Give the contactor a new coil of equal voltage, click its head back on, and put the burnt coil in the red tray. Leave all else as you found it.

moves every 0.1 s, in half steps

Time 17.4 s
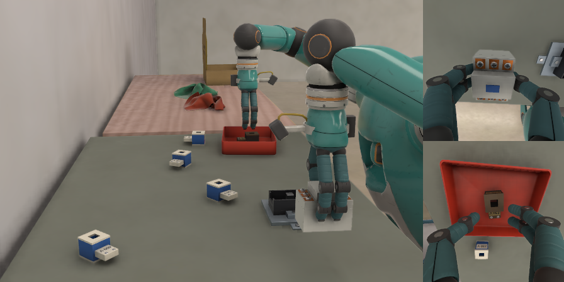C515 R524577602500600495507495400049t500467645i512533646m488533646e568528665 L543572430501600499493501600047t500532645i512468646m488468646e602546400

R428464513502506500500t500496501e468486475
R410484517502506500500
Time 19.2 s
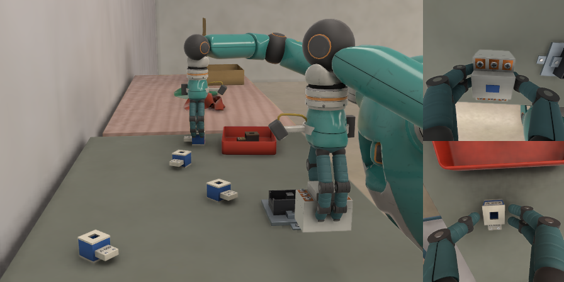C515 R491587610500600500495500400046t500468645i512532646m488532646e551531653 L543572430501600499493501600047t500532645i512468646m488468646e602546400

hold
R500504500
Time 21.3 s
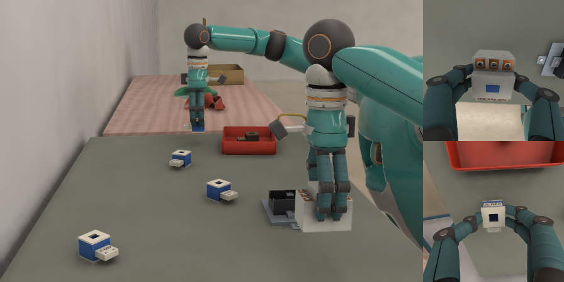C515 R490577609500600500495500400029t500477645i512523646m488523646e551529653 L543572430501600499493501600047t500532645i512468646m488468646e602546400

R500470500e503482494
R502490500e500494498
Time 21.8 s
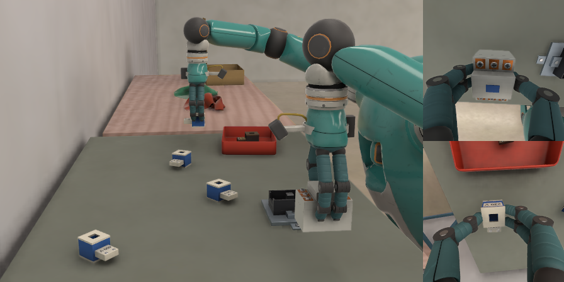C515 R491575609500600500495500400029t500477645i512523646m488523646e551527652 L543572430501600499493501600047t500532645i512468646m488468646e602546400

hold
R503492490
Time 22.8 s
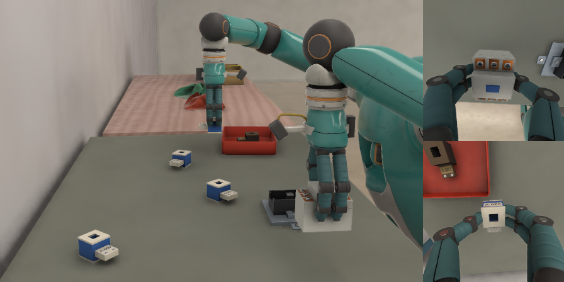C515 R503571575499600500498500400029t500477645i512523646m488523646e543523639 L543572430501600499493502600047t500532645i512468646m488468646e602546400

R536498403498498500500
R536500403498496500500
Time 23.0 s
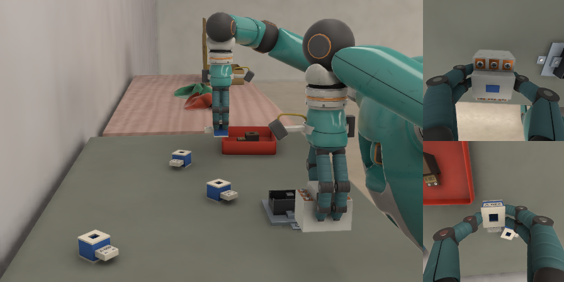C515 R507571564499600499499499400029t500477645i512523646m488523646e540521633 L543572430501600499493502600047t500532645i512468646m488468646e602546400

R534500403
R534500403500498500500e477488427
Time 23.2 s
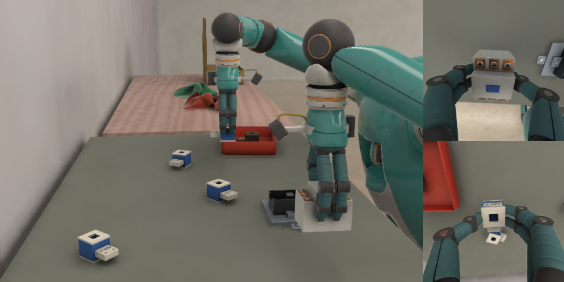C515 R511571553500600499500499400029t500477645i512523646m488523646e536521625 L543572430501600499493502600047t500532645i512468646m488468646e602546400

R536500403500498500500e482486424
R536500405498496500500e486488422
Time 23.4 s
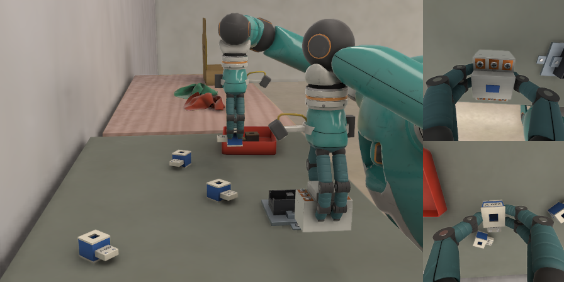C515 R515571542500600499501499400029t500477645i512523646m488523646e534519616 L543572430501600499493502600047t500532645i512468646m488468646e602546400

R534500405e490488419
R536500405498498500500
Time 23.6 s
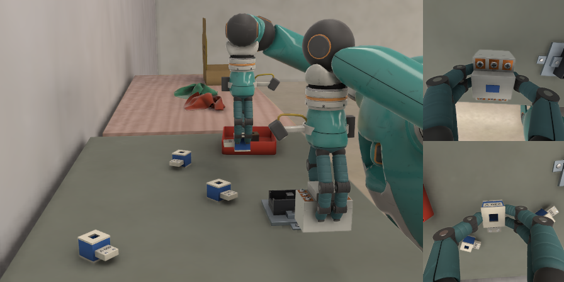C515 R518571531500600499502499400029t500477645i512523646m488523646e533518607 L543572430501600499493502600047t500532645i512468646m488468646e602546400

R536498403
R536500403500498500500
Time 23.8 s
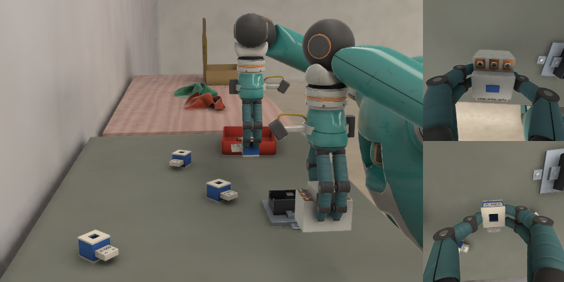C515 R522571520500600498503498400029t500477645i512523646m488523646e533517597 L543572430501600499493502600047t500532645i512468646m488468646e602546400

R534500403500496500500
R534500403e517494409
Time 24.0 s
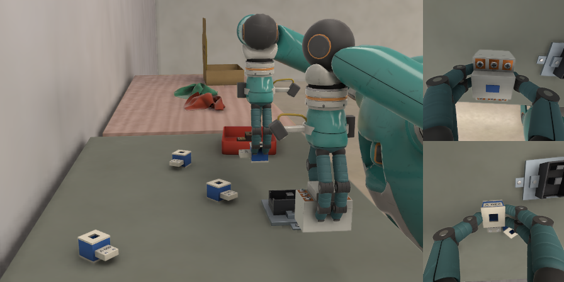C515 R526571510500600499504499400029t500477645i512523646m488523646e533518587 L543572430501600499493502600047t500532645i512468646m488468646e602546400

R536500403498498502500
R535500407498498502500
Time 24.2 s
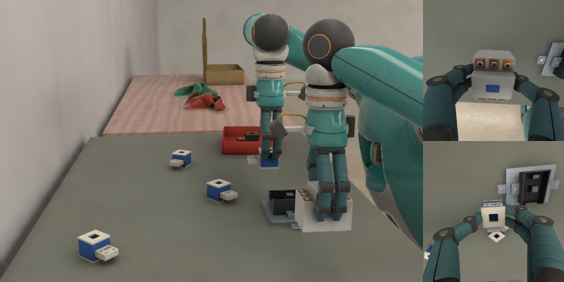C515 R530571499500600498505498400029t500477645i512523646m488523646e536517576 L543572430501600499493502600047t500532645i512468646m488468646e602546400

R533500411
R528502418498498500500
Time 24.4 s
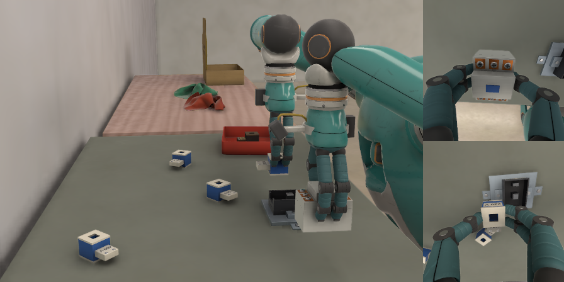C515 R533571489500600498505498400029t500477645i512523646m488523646e539518566 L543572430501600499493502600047t500532645i512468646m488468646e602546400

R525508432498496500500e533504435
R519514450e525508452
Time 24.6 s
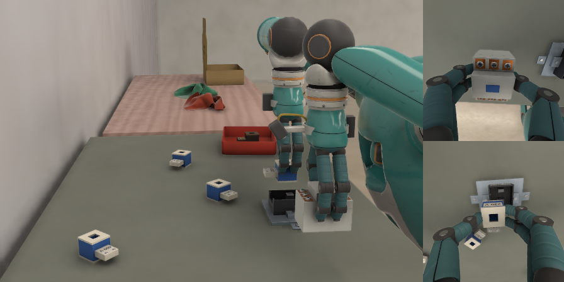C515 R535572484500600498506498400029t500477645i512523646m488523646e543519559 L543572430501600499493502600047t500532645i512468646m488468646e602546400

R511518467e515510471
R506518484e505508486
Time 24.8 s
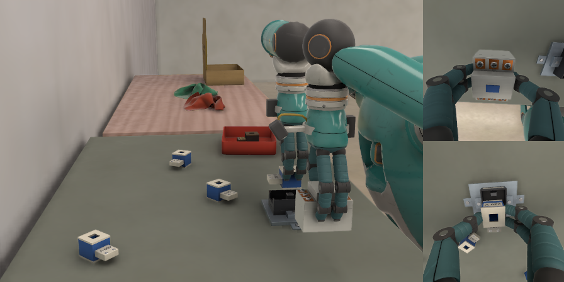C515 R537575479500600498507498400029t500477645i512523646m488523646e545520555 L543572430501600499493502600047t500532645i512468646m488468646e602546400

Re500504496
R500502500
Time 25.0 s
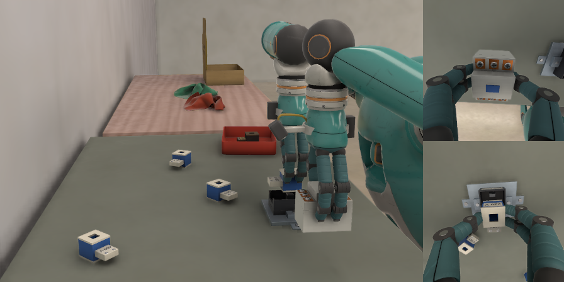C515 R537575479500600498507498400029t500477645i512523646m488523646e545521554 L543572430501600499493501600047t500532645i512468646m488468646e602547400

hold
hold
R500504500498500502500
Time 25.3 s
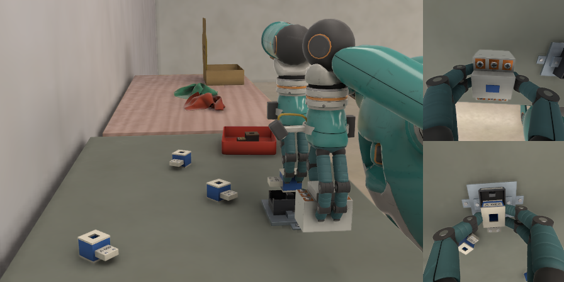C515 R537575479500600497507497400029t500477645i512523646m488523646e545521554 L543572430501600499493501600047t500532645i512468646m488468646e601547400

R500510500
R500514502
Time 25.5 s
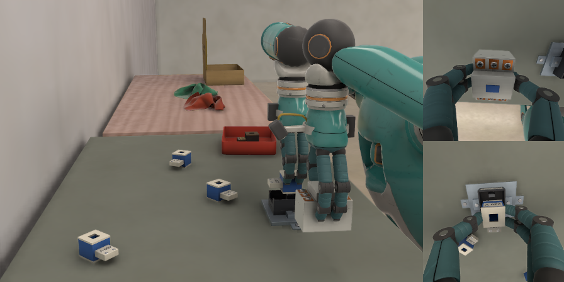C515 R537576479499600496507496400029t500477645i512523646m488523646e544521555 L543572430501600499493501600047t500532645i512468646m488468646e601547400

R500514500
R500516500
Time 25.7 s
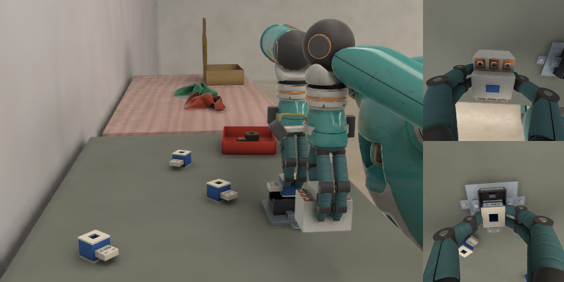C515 R537578479499600496507497400029t500477645i512523646m488523646e544522555 L543572430501600499493501600047t500532645i512468646m488468646e601547400

R500518500
R500516500
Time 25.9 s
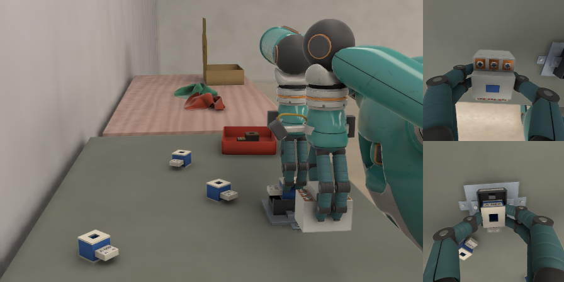C515 R537580479499600496507496400029t500477645i512523646m488523646e543523555 L543572430501600499493501600047t500532645i512468646m488468646e601547400

R500514500
R500514500
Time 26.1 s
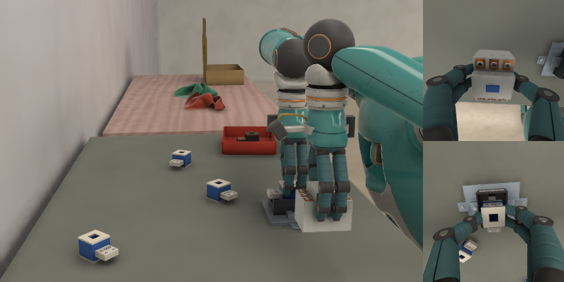C515 R537582479499600496507497400029t500477645i512523646m488523646e543524555 L543572430501600499493501600047t500532645i512468646m488468646e601547400

R500512500
R500508500
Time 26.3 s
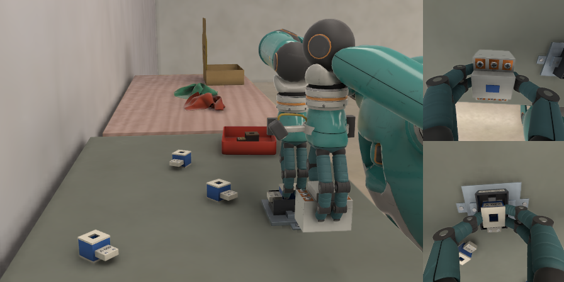C515 R537583479499600496507497400029t500477645i512523646m488523646e543524555 L543572430501600499493501600047t500532645i512468646m488468646e601547400

hold
hold
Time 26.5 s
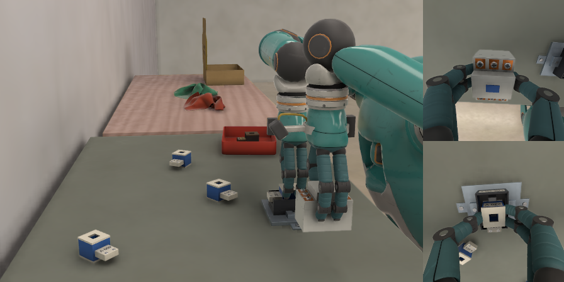C515 R537583479499600497507497400029t500477645i512523646m488523646e543524555 L543572430501600499493501600047t500532645i512468646m488468646e601547400

R500504500t500510497i500491498m500491498
R500502500t500499500i500499500m500499500
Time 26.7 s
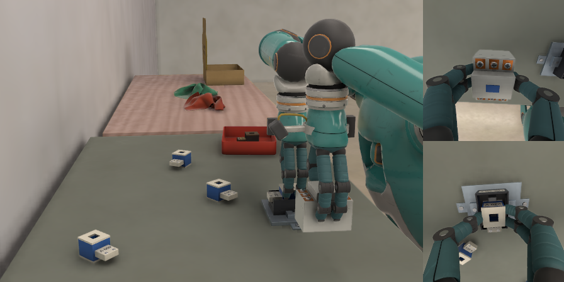C515 R537583479499600497507497400030t500477645i512524647m488524647e543524555 L543572430501600499493501600047t500532645i512468646m488468646e601547400

R500500500t500498500i500501500m500501500
R500496500t500497500i500502500m500502500
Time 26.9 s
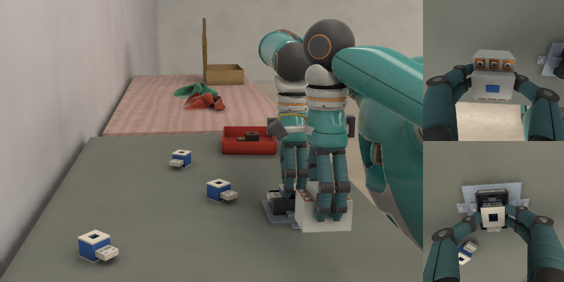C515 R537583479499600497507497400033t500474645i512524647m488524647e543524555 L543572430501600499493501600047t500532645i512468646m488468646e601547400

R500474502t500497500i500504500m500504500
R499452508t500493500i500509500m500509500 L500498504
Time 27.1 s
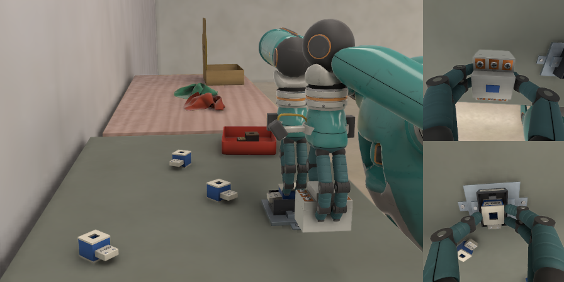C515 R537579479499600496507497400037t500472645i512526647m488527647e543524555 L543572430501600499493501600047t500532645i512468646m488468646e601547400

R495446534t500492500 L498494520
R488452563e480464562 L496490542
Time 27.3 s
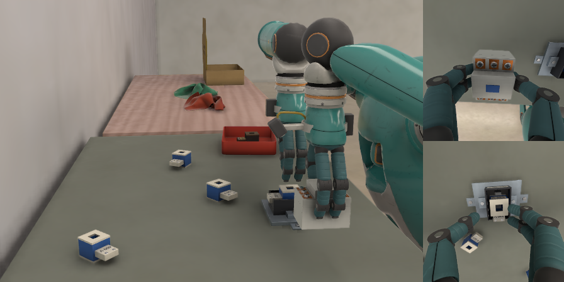C515 R536573484499600496507496400048t500467645i512532647m488532647e542521558 L542572433501600499493501600047t500532645i512468646m488468646e601545400

R481470587e469472585 L493488568
R480490599e466484597 L491492588
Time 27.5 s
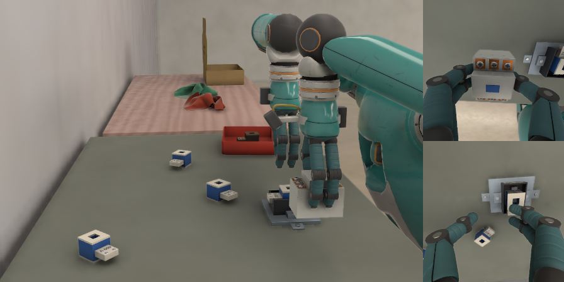C515 R534571494499600496507496400051t500465645i512533647m488533647e539517568 L541570441501600498493502600047t500532645i512468646m488468646e599539402

R479500604e470492603 L490496600
R480500602e476498602 L490498603
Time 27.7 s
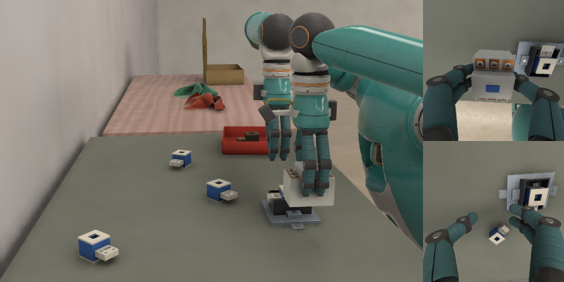C515 R532571506499600496507496400051t500465645i512534647m488534647e536516579 L540570453501600498493502600047t500532645i512468646m488468646e596529405

R480500599e482502595 L490498601
R481500593e491500590 L490500598
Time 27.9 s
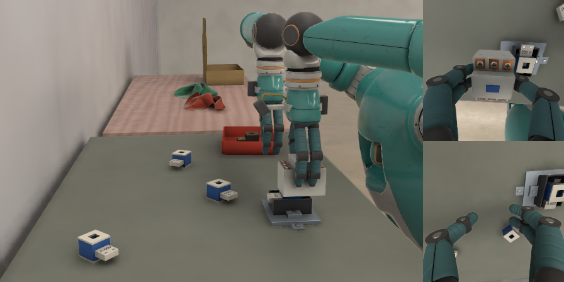C515 R530571516499600496507496400051t500465645i512534647m488534647e533516590 L539570464501600498493502600047t500532645i512468646m488468646e593518411

R482500581 L491500586
R485500567 L493502572
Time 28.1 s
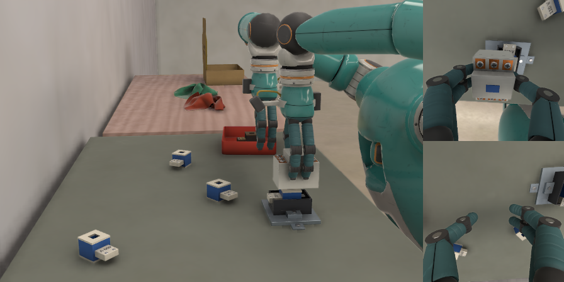C515 R528571525499600496507496400051t500465645i512534647m488534647e533516599 L538570473501600498493502600047t500532645i512468646m488468646e590510418

R489500551 L495508552
R492500535 L497512532
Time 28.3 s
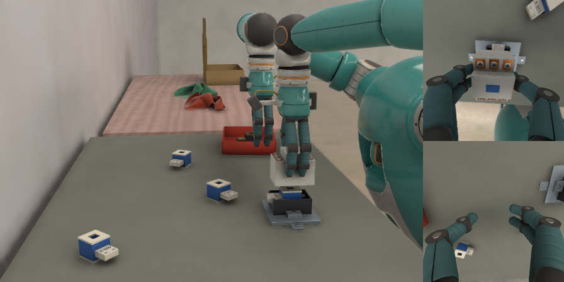C515 R527571530499600496507496400051t500465645i512534647m488534647e533517605 L538572478501600498493502600047t500532645i512468646m488468646e587506422

R496500518 L499508514t500469490m500527491
L500504504
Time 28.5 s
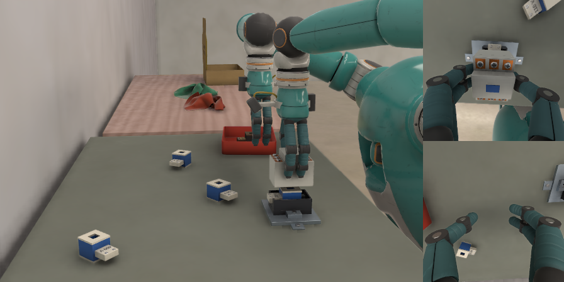C515 R527571532499600496507496400051t500465645i512534647m488534647e533517607 L537572479501600499493501600047t500532645i512468646m488468646e586505424

hold
hold
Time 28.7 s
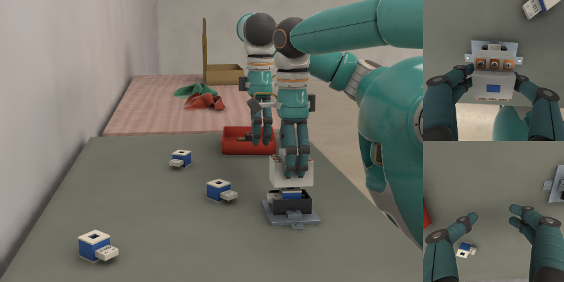C515 R527571532499600496507497400051t500465645i512534647m488534647e533517607 L537573479501600499493501600047t500532645i512468646m488468646e586505424

R500500500 L500508500502500502500
L500518500
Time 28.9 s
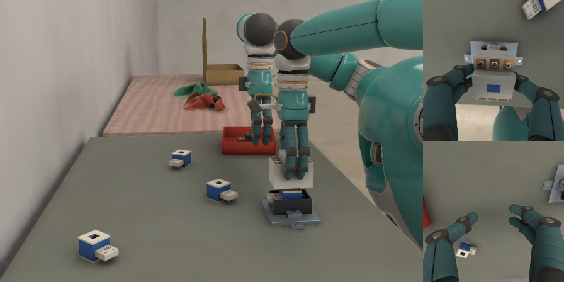C515 R527571532499600496507497400051t500465645i512534647m488534647e533517607 L537574479500600499493501600047t500532645i512468646m488468646e586505423

L500520498
L500516500
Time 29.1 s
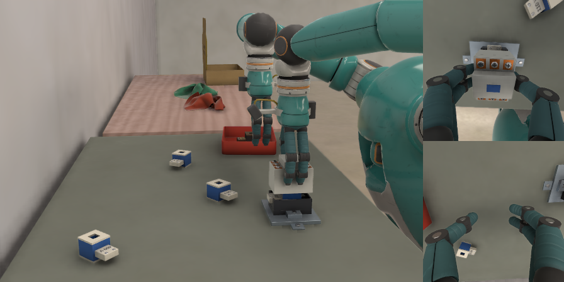C515 R527571532499600497507497400051t500465645i512534647m488534647e533517607 L537576479500600500493500600047t500532645i512468646m488468646e586506423

L500514500
L500512500
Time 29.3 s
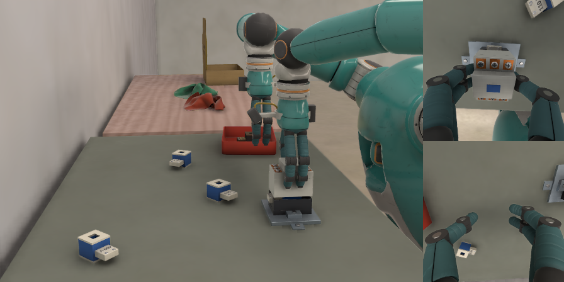C515 R527571532499600497507497400051t500465645i512534647m488534647e533517607 L537578479500600500493501600047t500532645i512468646m488468646e586506423

L500510500
L500510500
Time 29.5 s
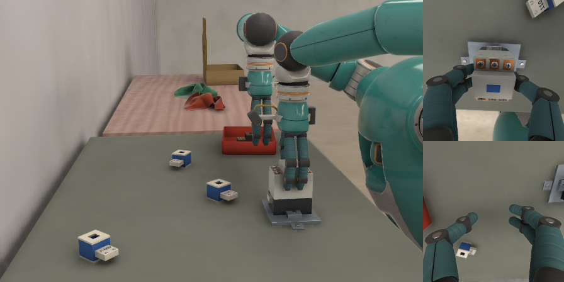C515 R527571532499600497507497400051t500465645i512534647m488534647e533517607 L537578479500600500493500600047t500532645i512468646m488468646e586506423

L500514500
L500518500
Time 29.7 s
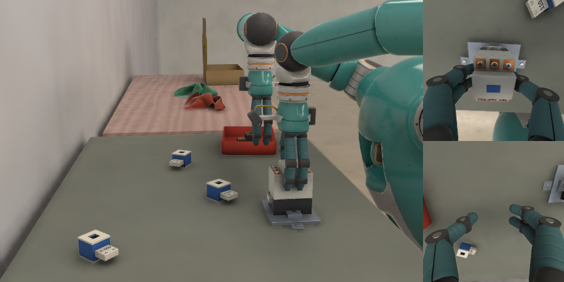C515 R527571532499600496507497400051t500465645i512534647m488534647e533517607 L537579479500600500493500600047t500532645i512468646m488468646e586506423

L500524500
L500528500t500467487i500525493m500525494
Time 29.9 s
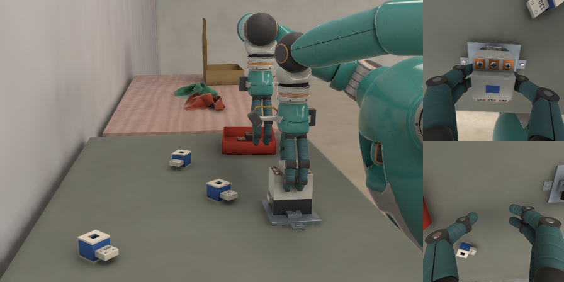C515 R527571532499600496507497400051t500465645i512534647m488534647e533517607 L537579479499600500493500600047t500531645i512467646m488468645e585506423

hold
hold
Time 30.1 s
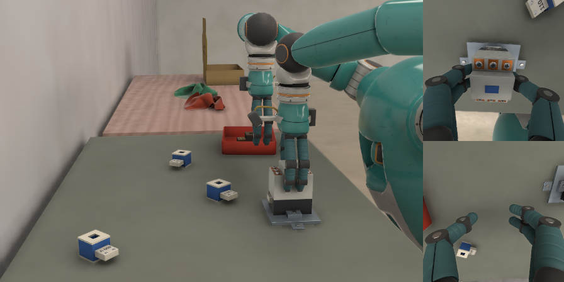C515 R527571532499600496507497400051t500465645i512534647m488534647e533517607 L537579479499600500493500600047t500530644i512467646m488467646e585506423

hold
hold
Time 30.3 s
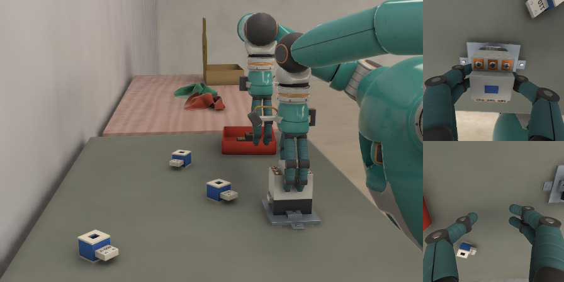C515 R527571532499600496507497400051t500465645i512534647m488534647e533517607 L537579479499600499493501600047t500530644i512466646m488466646e585506423

L500514496e495512493
L500504496e499510492
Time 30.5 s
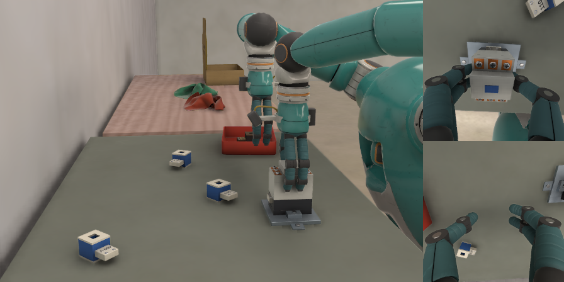C515 R527571532499600496507497400051t500465645i512534647m488534647e533517607 L537579479500600499493501600047t500530644i512467646m488467646e585507423

L500498498
L500494498
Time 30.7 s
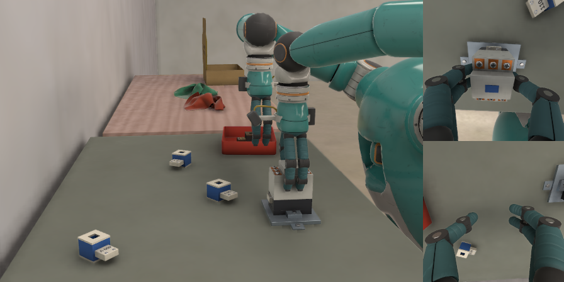C515 R527571532499600497507497400051t500465645i512534647m488534647e533517607 L537579479500600499493501600047t500531645i512467646m488467646e585507423

L500492498
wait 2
L500496500t500483495i500513497m500513497
L500498500t500499500i500500501m500500501
Lt500501500i500498500m500499500
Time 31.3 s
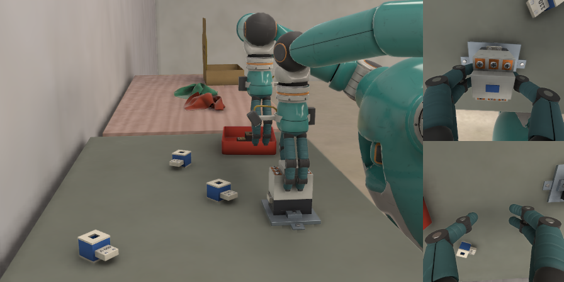C515 R527571532499600496507497400051t500465645i512534647m488534647e533517607 L537579479500600499493501600048t500532645i512467646m488467646e585507423

L500496500t500502500i500497500m500497500
L500488500t500503500i500497500m500497500
